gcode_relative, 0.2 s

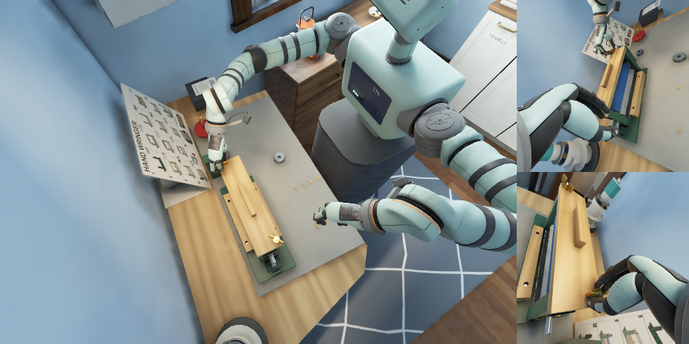R 626 -1 218, 1 0 -100, 66 75 0, 18, tips 13 22 104, 18 51 106, 3 54 105. L 450 313 314, 0 0 -100, -77 64 0, 23, tips 13 -21 105, 17 -57 105, 4 -57 105. Base. Camera 642 394 875, -14 -43 -89, -91 42 -6

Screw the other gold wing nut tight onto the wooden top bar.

T1 G91 G1 X0.3 Y0.6 Z-0.3 A-0.1 B0.0 C-7.6 S14.6
T1 M100 (thumb) 0.0 1.9 0.0
T1 M100 (index) 0.5 3.2 0.2
T1 M100 (middle) 0.0 4.1 0.3
T2 G91 G1 X0.0 Y0.0 Z0.0 A0.0 B0.0 C0.0 S24.0
